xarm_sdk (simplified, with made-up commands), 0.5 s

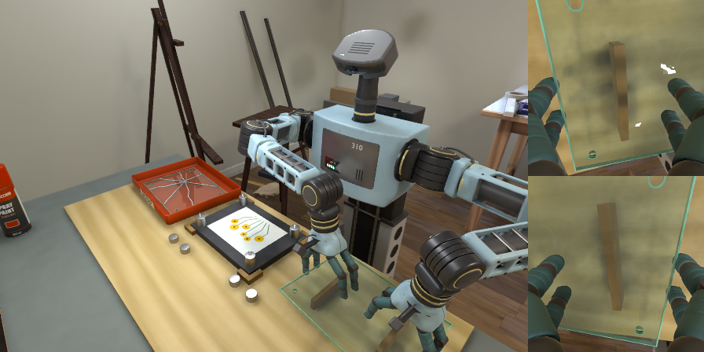R 403 179 53, 1 20 -98, -8 -98 -20, 102, tips 18 -57 131, 19 62 130, -19 62 130, -19 -57 131. L 417 357 53, -1 -21 -98, -7 -98 21, 103, tips 19 57 131, 19 -62 130, -19 -62 130, -19 57 131. Base. Camera 871 495 613, -58 -67 -47, -75 66 -2
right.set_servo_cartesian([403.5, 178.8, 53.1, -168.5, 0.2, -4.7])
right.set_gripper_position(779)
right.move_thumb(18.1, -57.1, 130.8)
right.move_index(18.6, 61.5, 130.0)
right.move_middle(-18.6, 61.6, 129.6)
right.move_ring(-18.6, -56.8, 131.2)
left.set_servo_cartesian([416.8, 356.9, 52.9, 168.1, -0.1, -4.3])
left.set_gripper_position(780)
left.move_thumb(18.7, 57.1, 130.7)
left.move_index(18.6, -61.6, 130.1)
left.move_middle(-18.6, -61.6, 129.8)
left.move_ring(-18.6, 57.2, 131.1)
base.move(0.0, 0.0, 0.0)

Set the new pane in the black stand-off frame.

right.set_servo_cartesian([403.5, 181.3, 60.8, -168.3, 0.2, -4.7])
right.set_gripper_position(665)
right.move_thumb(18.1, -57.1, 130.9)
right.move_index(18.6, 52.4, 131.7)
right.move_middle(-18.6, 52.6, 132.4)
right.move_ring(-18.6, -56.3, 131.4)
left.set_servo_cartesian([416.6, 353.9, 60.9, 167.9, -0.1, -4.4])
left.set_gripper_position(666)
left.move_index(18.6, -52.3, 131.6)
left.move_middle(-18.6, -52.5, 131.8)
left.move_ring(-18.6, 57.5, 131.0)
base.move(0.0, -0.1, 0.0)
